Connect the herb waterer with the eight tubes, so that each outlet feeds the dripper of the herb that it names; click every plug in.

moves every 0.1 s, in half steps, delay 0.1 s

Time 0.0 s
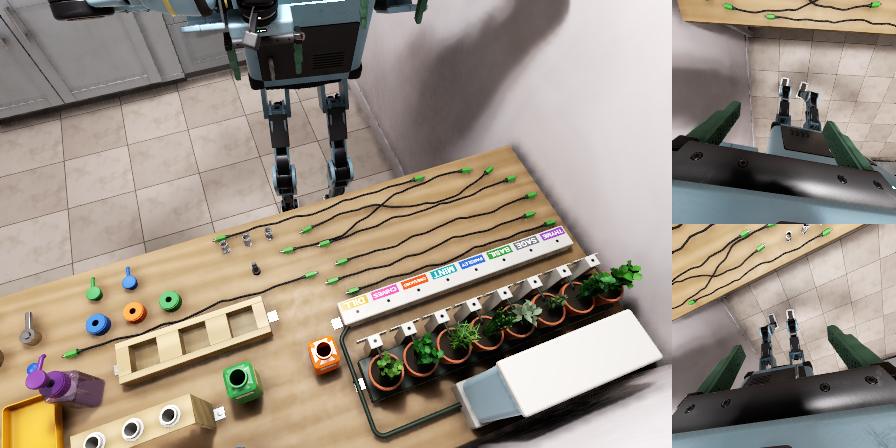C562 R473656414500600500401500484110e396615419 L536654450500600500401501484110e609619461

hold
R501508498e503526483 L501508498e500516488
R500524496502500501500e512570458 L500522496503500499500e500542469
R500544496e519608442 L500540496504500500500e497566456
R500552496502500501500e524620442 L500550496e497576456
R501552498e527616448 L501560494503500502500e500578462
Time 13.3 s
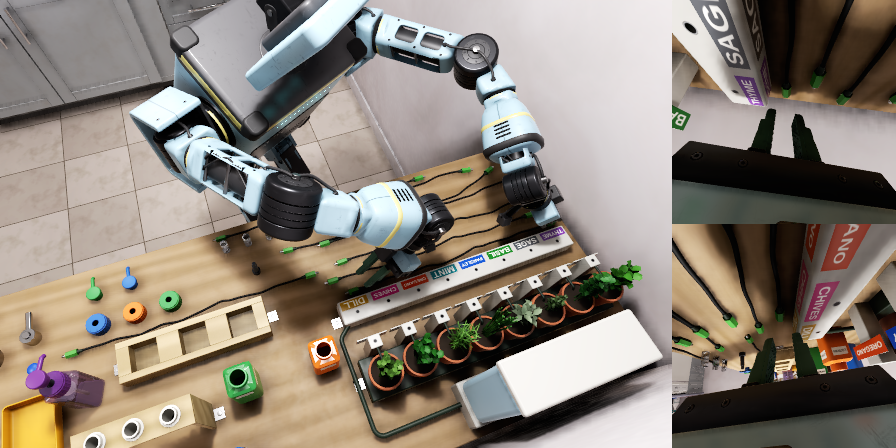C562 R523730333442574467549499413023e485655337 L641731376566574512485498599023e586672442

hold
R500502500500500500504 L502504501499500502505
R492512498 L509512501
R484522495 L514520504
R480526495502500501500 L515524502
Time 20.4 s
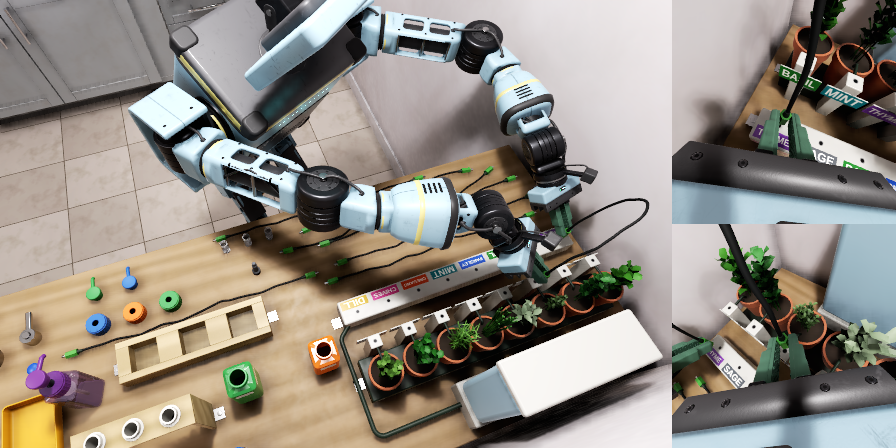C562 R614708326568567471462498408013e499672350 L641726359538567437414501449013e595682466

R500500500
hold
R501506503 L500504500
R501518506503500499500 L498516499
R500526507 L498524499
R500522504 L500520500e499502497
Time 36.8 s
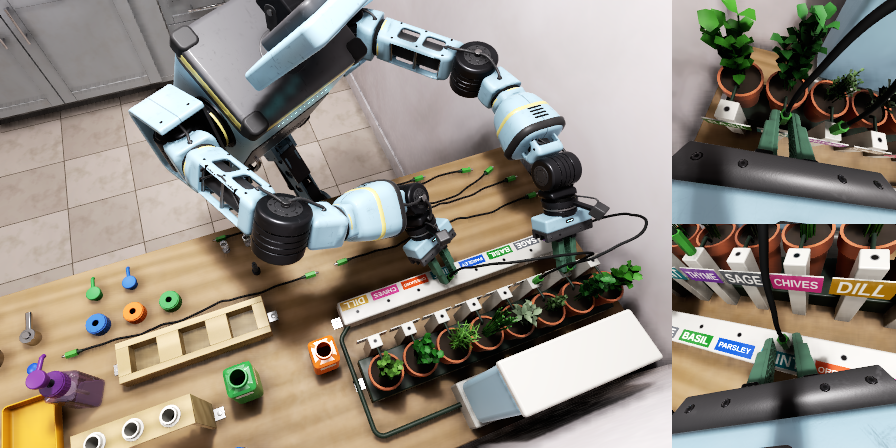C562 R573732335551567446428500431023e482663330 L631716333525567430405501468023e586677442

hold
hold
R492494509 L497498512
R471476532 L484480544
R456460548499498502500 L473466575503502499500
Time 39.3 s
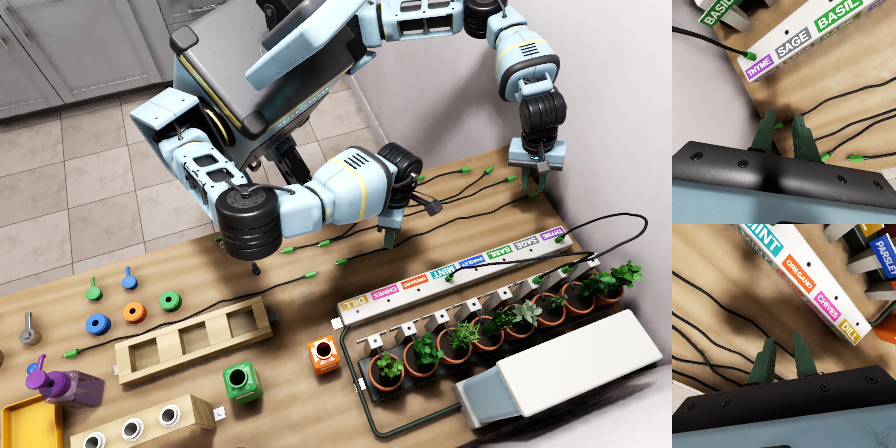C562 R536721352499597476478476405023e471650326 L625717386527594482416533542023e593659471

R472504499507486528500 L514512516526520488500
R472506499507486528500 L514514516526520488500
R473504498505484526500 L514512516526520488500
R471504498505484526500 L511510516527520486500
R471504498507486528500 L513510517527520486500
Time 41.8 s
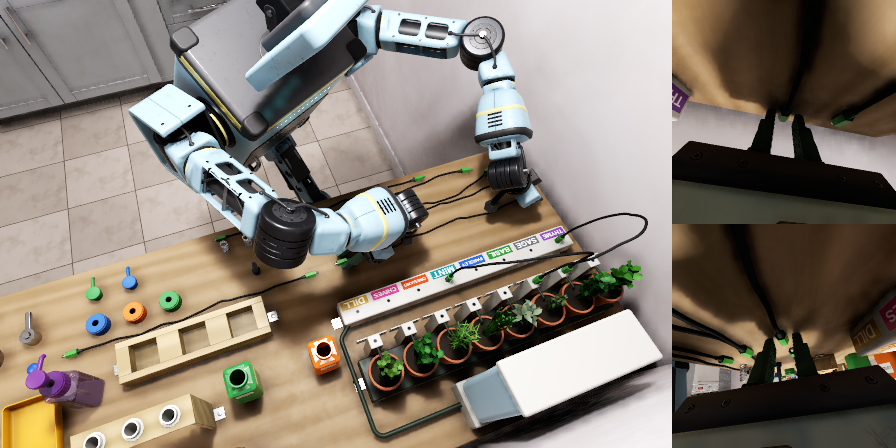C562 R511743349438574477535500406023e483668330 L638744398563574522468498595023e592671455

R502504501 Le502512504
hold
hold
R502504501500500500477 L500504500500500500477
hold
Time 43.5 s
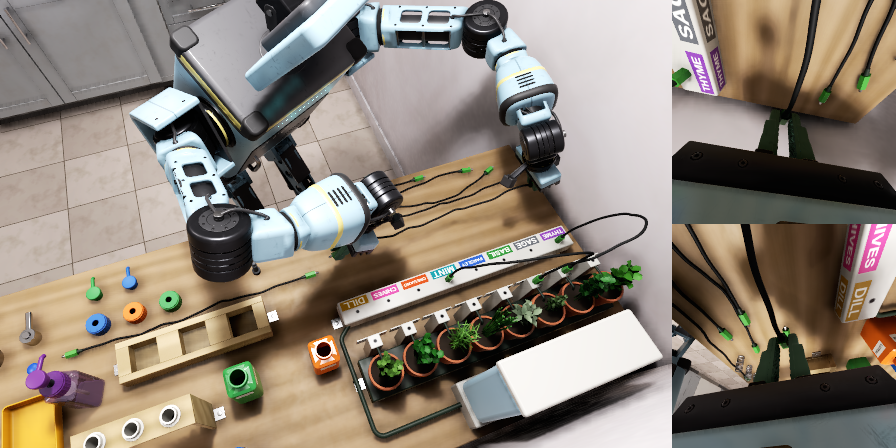C562 R507722345471595488535499406013e453652316 L630723393530595511468499595013e592663460

R493460489507504474500 L483458482485488521500
R500470488505506477500e445490490 L492466483483484516500
R506478490503508480500 L499474486481478512500
R510484492502510482500 L504478486481472507500
R511486490500512481500 L506480487482472506500
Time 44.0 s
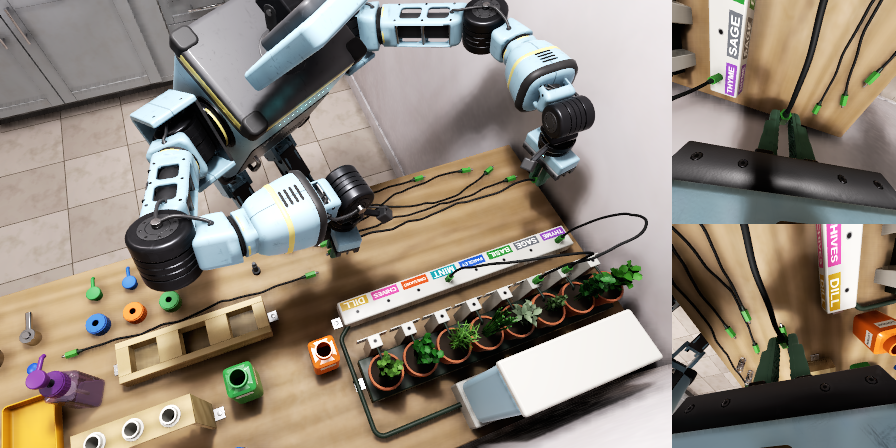C562 R506713342492600494530497405013e439650314 L627713388514599498453508588013e592662461

R511486490499512483500 L507480485481470505500
R511488490501512484500 L507480485481470505500
R512488491501510484500 L508482486481470505500
R519488493500510481500 L508482484481470505500e500492512
R526490495500512481500 L505482484481472505500
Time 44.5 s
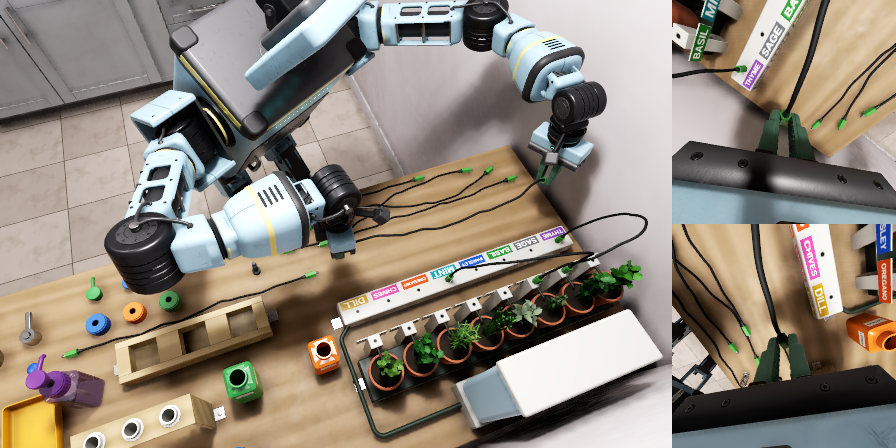C562 R509709340508599494518493402013e432650313 L629707384512598484430519569013e592661464

R539496501499512483500 L501484484481472505500
R555502506499512483500 L499490483481470505500
R576508514500512481500 L495494481481470505500
R589512519501512479500e560494513 L491498480481470505500
R596512524500512481500e569496517 L489500479481470505500
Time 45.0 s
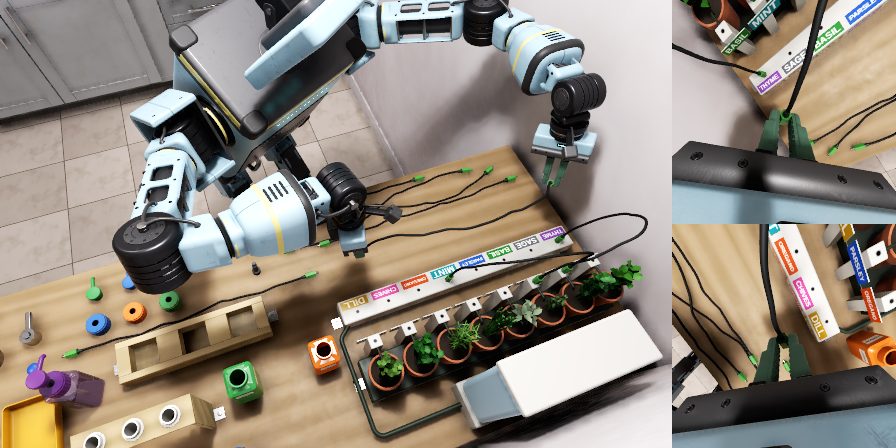C562 R525709341524597492505490401013e442650314 L628704379514594470413526542013e593661468

R599512523500512481500e573504519 L488498481481472505500
R601514522501512479500e574508522 L488498481481472505500
R601516522499512478500 L489498479481470505500
R600514524498514480500 L491498480481470505500
R600514524498514480500 L490500482482470506500
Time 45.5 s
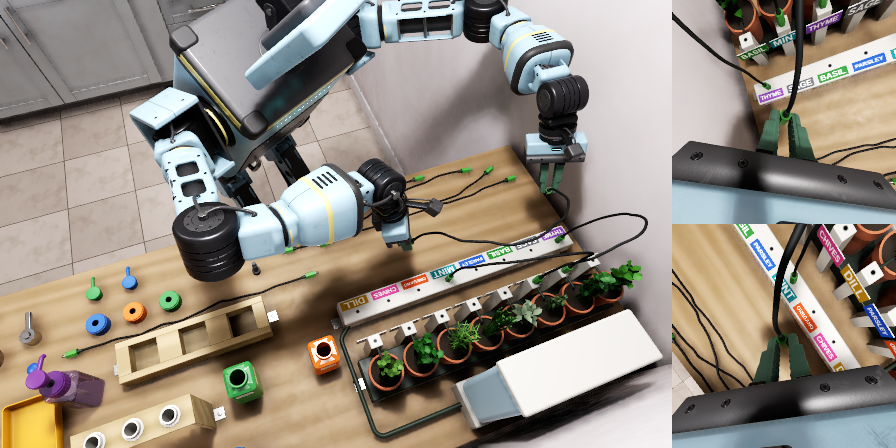C562 R552713348540591488492490401013e463653320 L625704374520588458404527511013e594662471

R601512522499512478500e571516537 L490498482482472506500e499494506
R600514521501512479500e568514542 L489498479481472505500
R596514519500512481500 L495500478482470503500
R592514514498512480500 L503502476482470503500
R585512507498512480500 L516504466481470505500
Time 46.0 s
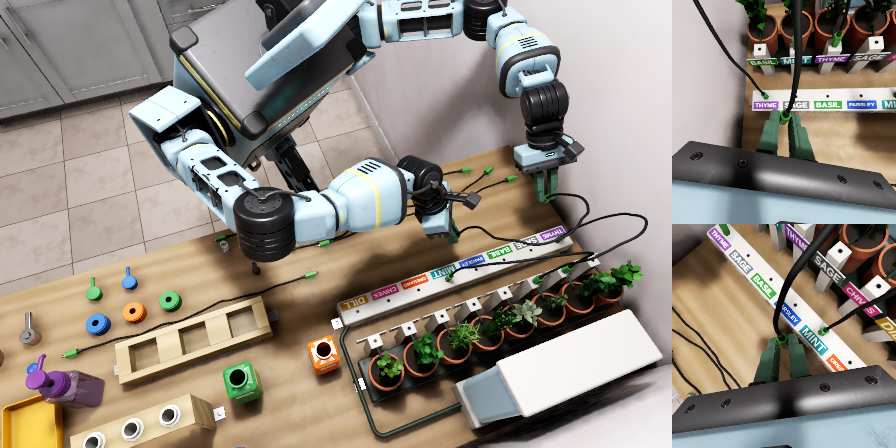C562 R579717354554582482478493403013e481658331 L623704368530581450405522479013e594662471

R575514499499510483500 L530506455481470505500
R565516490499510486500 L545510446481470505500
R555516482499510486500 L558512437481470505500e489518434
R550516479499508486500e514514511 L567514433479470504500e483520421
R549514478499508486500e525524525 L570514432480472502500e476524417
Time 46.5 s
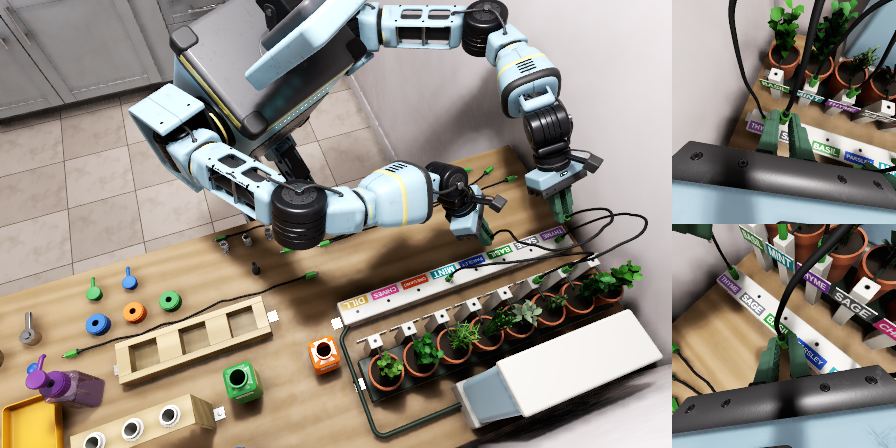C562 R597721352564573476468497405013e491666339 L634706354541574446414511450013e591666455

R542512481498508487500 L562514442485474502500
R537510485499506490500 L554510451486478503500
R530508486500506493500 L545506457487480502500
R517506492500504496500 L527506475491488499500
R506502499499500497500
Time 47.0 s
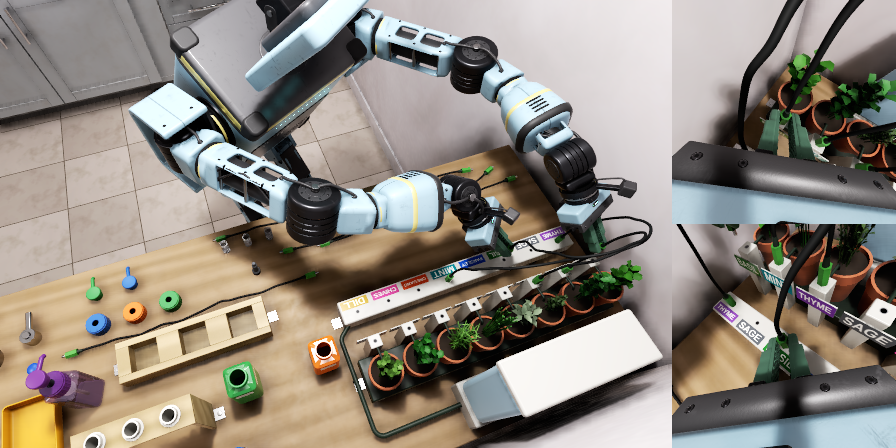C562 R607724348568567472462500407013e496672344 L648709339550568446426501432013e582673436

hold
hold
hold
hold
hold
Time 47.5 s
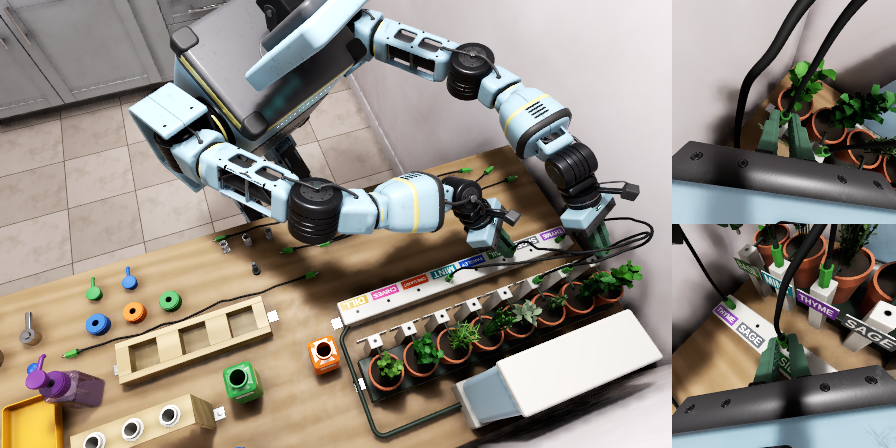C562 R607724348569567472462500407013e495672344 L649709339551567446427501432013e582673436

hold
R500502500 L500502500
R500514500 L501512498502500501500
R501526498 L501524498
R501526498 L501526498502500501500
R500520500 L503522499
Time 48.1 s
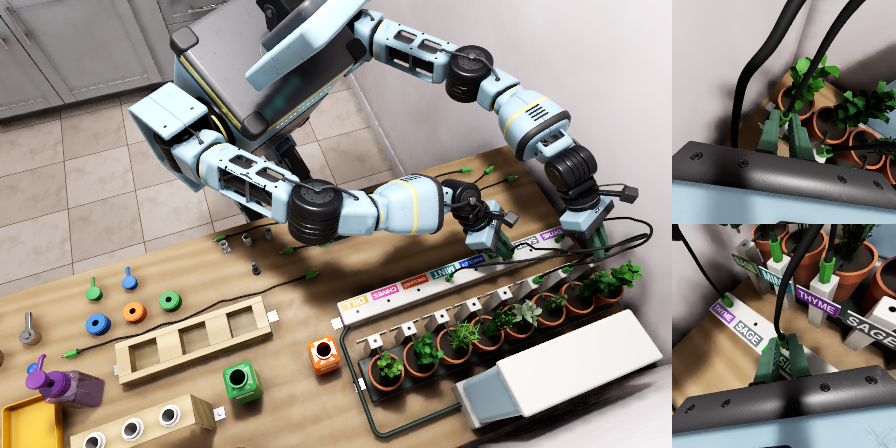C562 R608728347569567472462500407013e496675344 L649712339551568447427501432013e582676434

R502516501 L500516500
R500518500502500501500 L498520499
R500526500 L500530500502500501500
R500536500502500504500e505514508 L500544500505500503500
R500546500e508518510 L500562500507500507500
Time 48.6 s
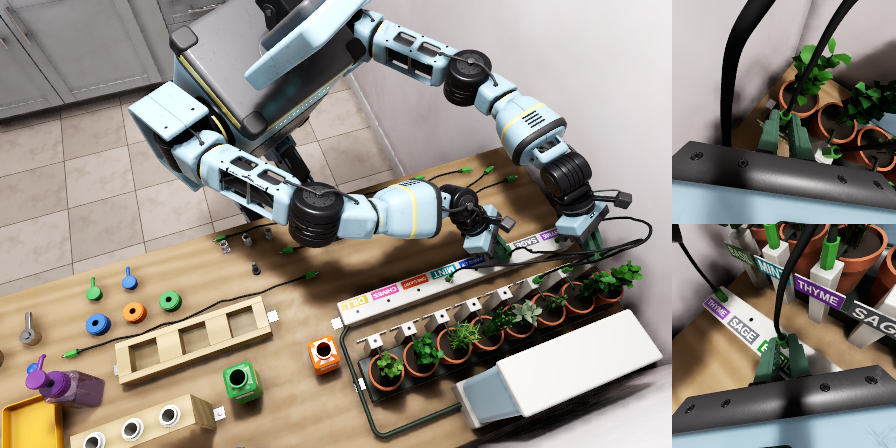C562 R608731347570566472462500407013e496677344 L649716339551567446427502432013e581678434

R502558501504500509500e507526511 L500576500
R503558499 L500572500509500508500
R502548501 L502568501
R502538501504500509500 L500552500511500509500
R502524501 L500534500509500508500
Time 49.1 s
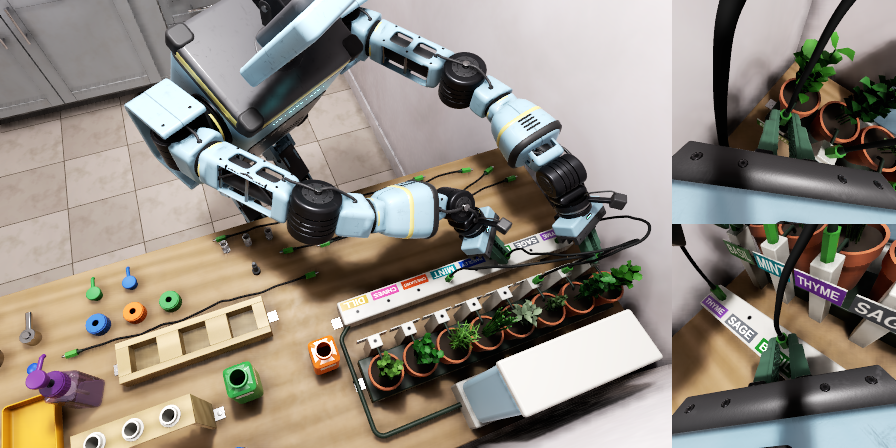C562 R608733348571565471462500407013e497678345 L649717339552565445427502432013e581679434

R500510500502500508500 L500516500507500507500
R500498500501498506500 L500500500504500505500
R500496500 L500498500
L500498500502500501500
hold
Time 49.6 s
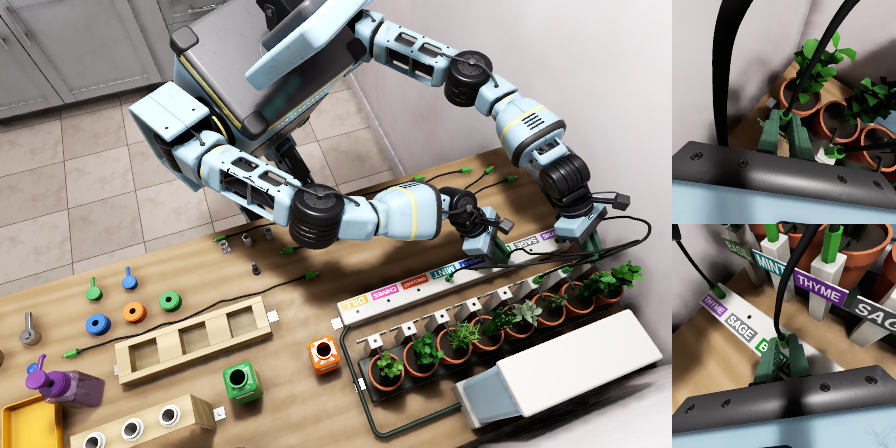C562 R608733347569567473463500407013e496677344 L649717339551568447427501432013e582678435

hold
R500496500 L500518500502500501500
L500538500503500502500
L500558500506500506500
L500576500507500507500
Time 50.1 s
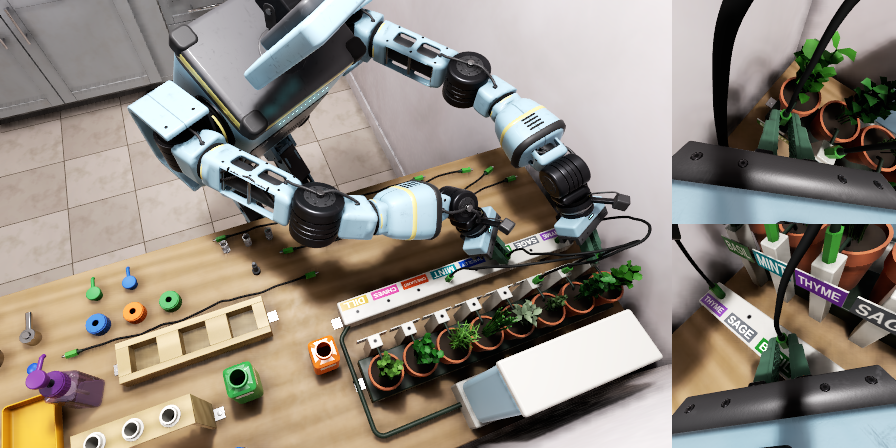C562 R608733347569567472463500407013e497678345 L649717339551567446427501432013e581679433

L502580501509500508500
L501576503
R506506494 L506506494500500500500
L506506494
hold
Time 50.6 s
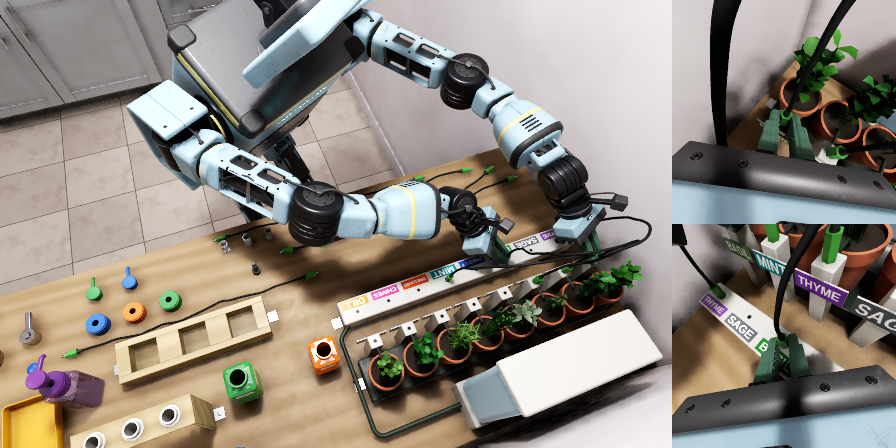C562 R608733347569567473463500407013e496678344 L649718339552566446427501432013e582679434

hold
hold
hold
R506506494498502499510 L506506494500500500510
hold
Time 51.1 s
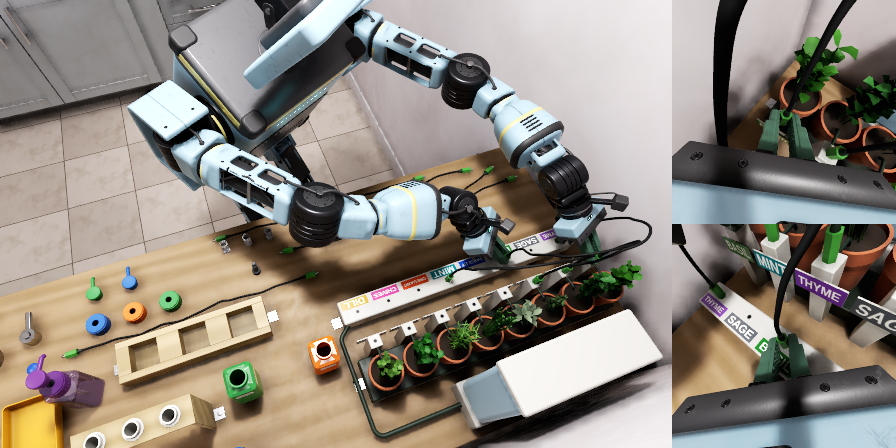C562 R608732347569567472463500407022e497678345 L650718338551567446427501432022e581679433

R504508498500500500500
R499504502
R496502502 L498504499
R482494506 L488496512
R467482512 L472486527
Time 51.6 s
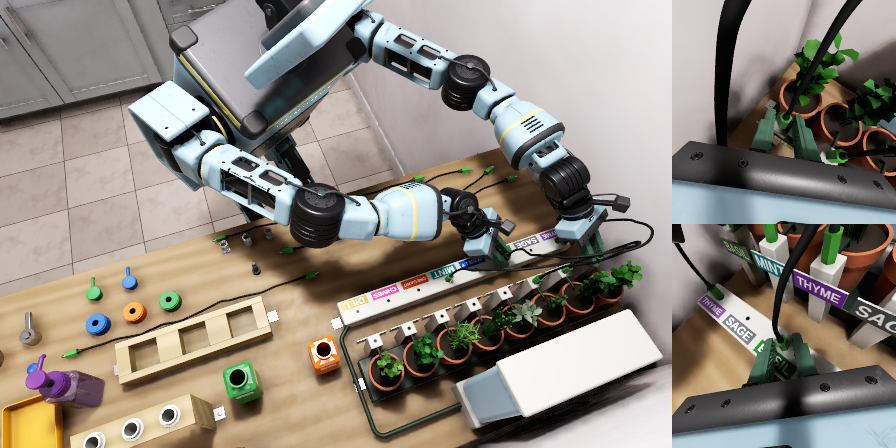C562 R607733347569567472463500407023e496677343 L649718338551567446427501432023e583679436

R457474516 L465476537
R455472519501498503500 L460476541502502501500e530464570
R450474521501498506500 L449484553504504500500
R447474521500498507500e472460476 L437486564508506498500
R443472524499498509500e473458479 L430490572510508499500
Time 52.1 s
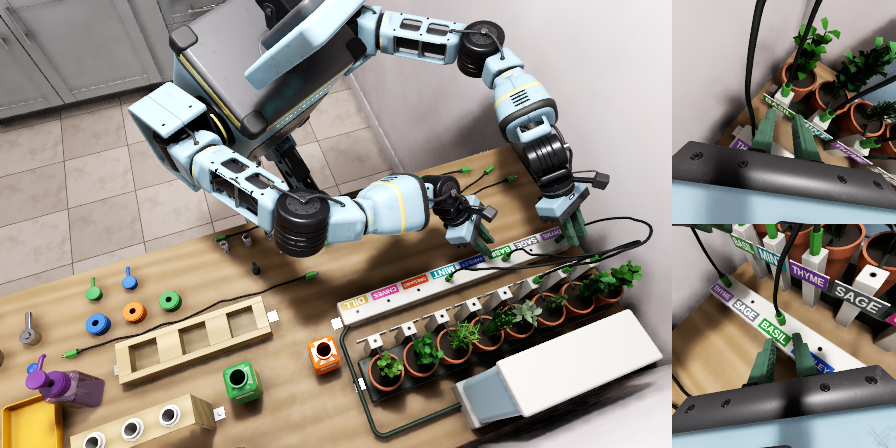C562 R594725353567569473464499407023e488668335 L636713352551568447425504434023e592670457

R440472524501498510500 L429488574510510499500
R440474524501496510500 L433488571511510497500
R440482522500496512500e473464486 L438496567514510499500
R442484518499494516500 L448496557518514497500
R446490516500494519500 L462502550521518496500
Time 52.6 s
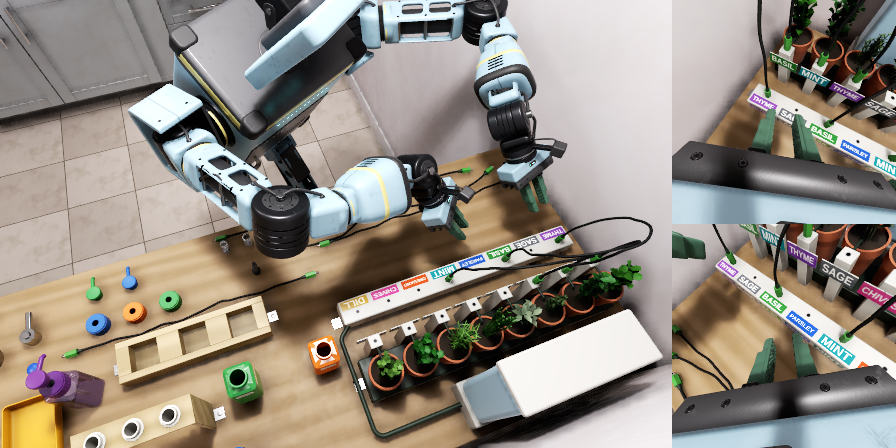C562 R579719358562574475467496406023e482660331 L620710370547572449420511441023e595666473

R448498512501494522500 L476506539524520496500e498482527
R449504511501492524500 L487512532526522495500
R448506508501490524500 L490512527528522493500
R447508510501490524500 L493512526528522493500
R448508508500492526500e491486499 L496512526528524493500
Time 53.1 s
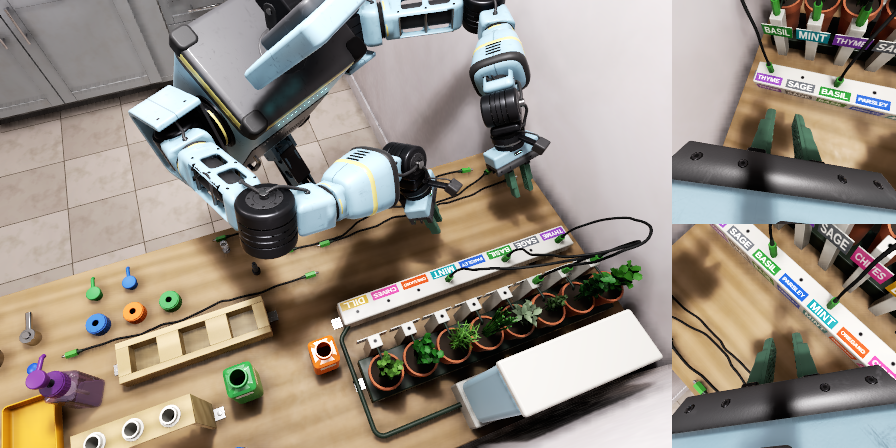C562 R563719362545587480477490403023e476654328 L614713380542581459411529465023e594662480

R449508511500492526500 L496512526526524495500
R450506509499492525500 L495512527526522495500
R448506508499492525500 L495512527528522493500
R448506508501492524500 L495512527528524493500
R448506508501492524500 L495512527528524493500e497486498
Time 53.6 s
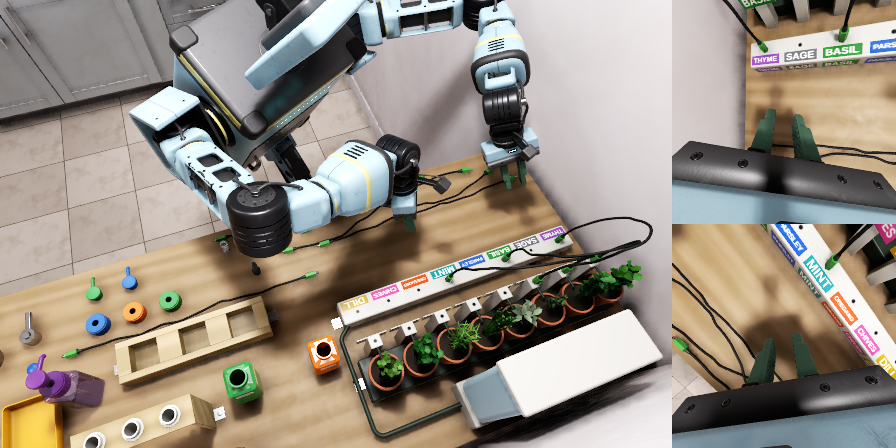C562 R549721364524595483488486402023e474652328 L613716388539588472408539495023e594661480

R448506508500492526500 L497510528528522493500
R448506508500490526500 L496510526528522493500
R448506508501490524500 L495512527528522493500
R448506508501492524500e499496502 L495510527528522493500
R447504510500492526500e500490504 L495510527528524493500
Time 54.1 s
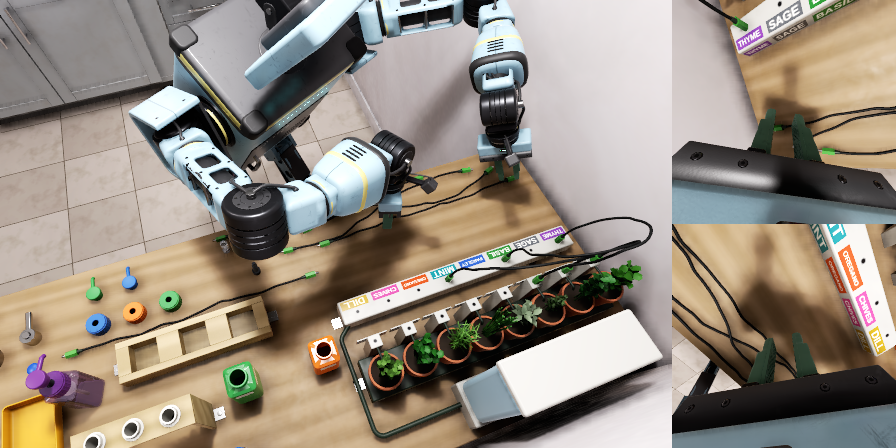C562 R534723367503599485500485401023e473651327 L612719396540590486413543526023e593658479

R447504510500492526500 L497510528528524493500
R448502508499492525500 L498510527526522495500
R449504506499492525500 L498510527526522495500
R448504508501490524500 L498510527528522493500
R448504508501490524500 L498510527528522493500
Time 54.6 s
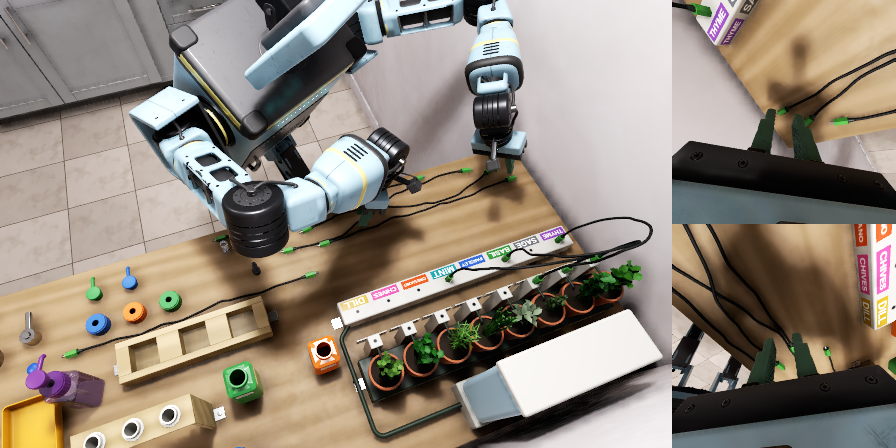C562 R520724369481597484512486402023e473651328 L611721403544590500425537554023e593657479

R446502507500492526500 L496508526528524493500e495486492
R448502508500492526500 L498508527528524493500e496488495
R448502508500492523500 L497508528528522493500e498492496
R449502506500492523500 L498510527528522493500
R447502505500492526500 L498508527528524493500
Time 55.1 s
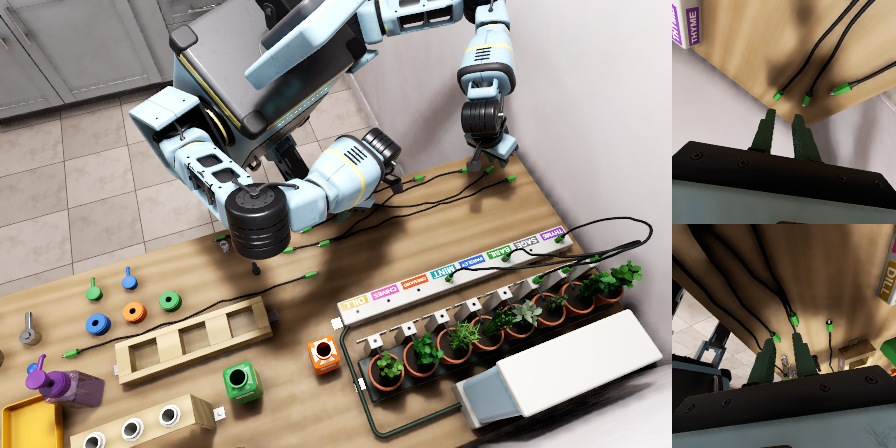C562 R506724371461590482522491403023e474652328 L611724411551585512442524578023e592655477

R449504506500492526500 L499510525528522493500
R456514506500490526500 L498520522526522495500
R466530505500490526500e524524510 L497536517526524495500
R482554503501492524500e534540514 L497556512528524493500
R494568501501492522500e541554518 L499568506526522492500
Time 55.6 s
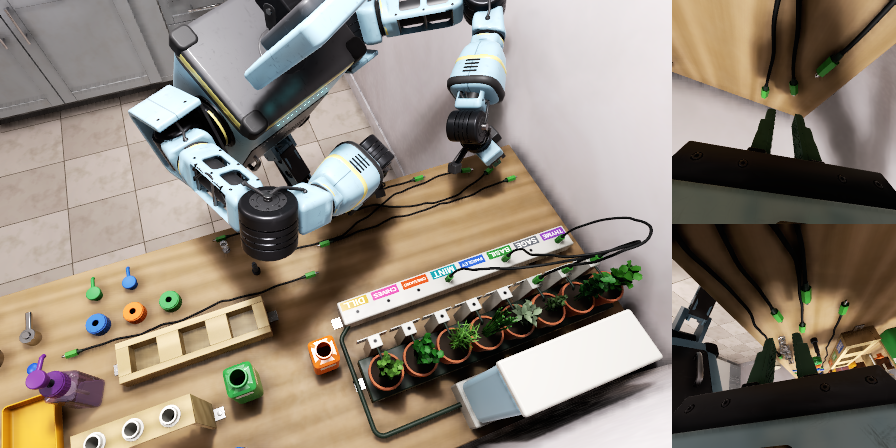C562 R495731373441578479532498405023e480659329 L610732417560577521462504592023e592656473

R500548500499494513500 L500546500515512495500e505526477
R500518500 Le505520496
L499498502500500500500
hold
R497502501502498501500 L500504500500498500500
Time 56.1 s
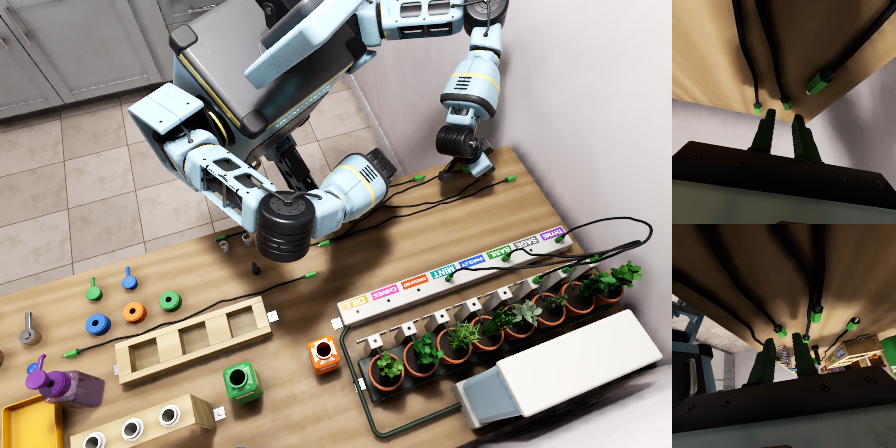C562 R495737373438575477534499406023e483664331 L610737417563574523468499595023e593660470

R483508497502488501500 L506506501500486500500
R468516495500476500500 L509508505499476502500
R470524496500478500500 L509508505500470500500
R483526497503488499500 L509508505500468500500
R494522499 L509512505500470500500
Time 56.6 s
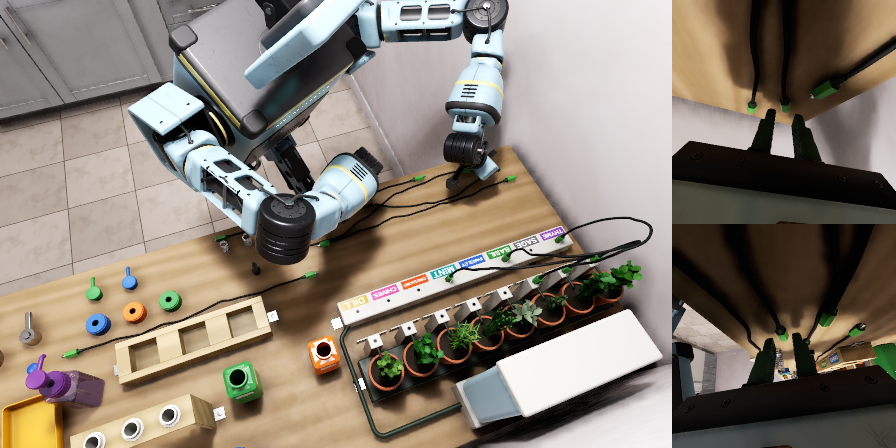C562 R489742372441575469547501412023e483666331 L612740418557574536448499585023e593663466

R498514499500498500500 L509514505500474500500
L504518505500482500500e497506482
R502504501 L502520501500492500500e498506487
L501516498
L502512501
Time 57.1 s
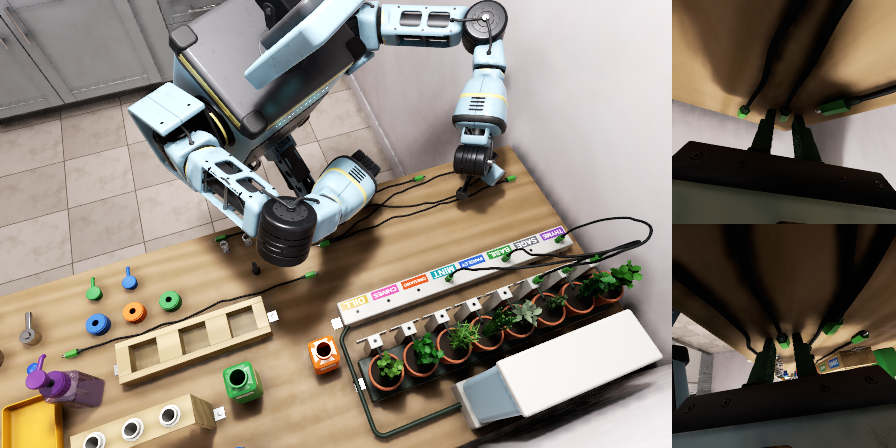C562 R489744372441574468548500412023e484667331 L613744418551574543437499577023e593666462

L502508501
hold
R502504501500500500477 L502504501500500500477
hold
R498504503503500499500
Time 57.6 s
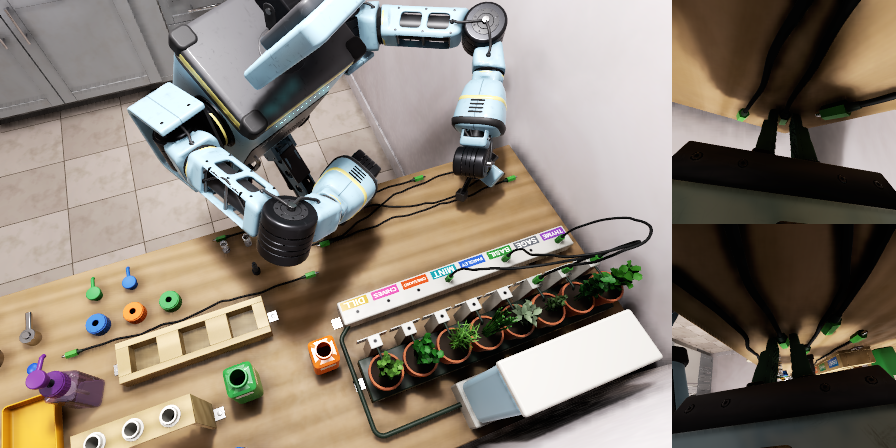C562 R489744371441574467548499412013e484667331 L613744418551574543436499577014e593666462

hold
R499504502
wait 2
R504466500508502486500 L501468498490500513500
R510432499517502473500 L503432495480500525500
R515424495518500467500e429434463 L505420491475500529500
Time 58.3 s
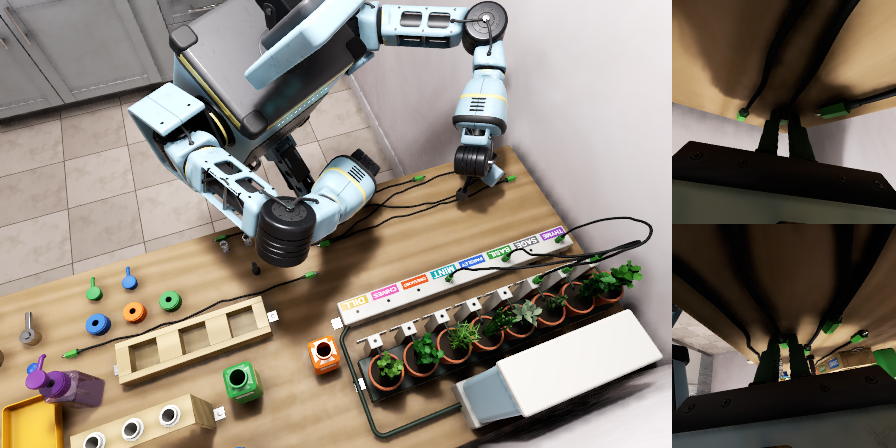C562 R490739371447580471548500412013e477661327 L613740418546579540436499577013e593663468

R517436492517500468500 L508436491476500528500
R521440489519500469500 L512442488476500528500
R522442488519502469500 L514442485476500528500e498484534
R521444485514504469500 L513446482475496525500
R523448481509508470500 L511452479475494522500
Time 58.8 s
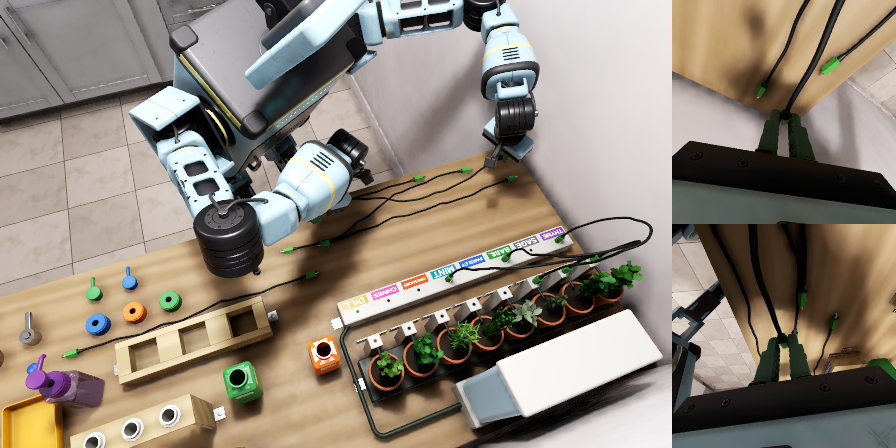C562 R495722369471595485548501412013e461653319 L616724415525594522436499577013e594659479

R528456477506512471500 L512460472477490519500
R531462472503518472500 L514468466477486514500
R533468466500522474500 L513476459477484511500
R532472463498526477500 L515480457478480510500
R536474464496528476500e471486498 L515484457478478510500
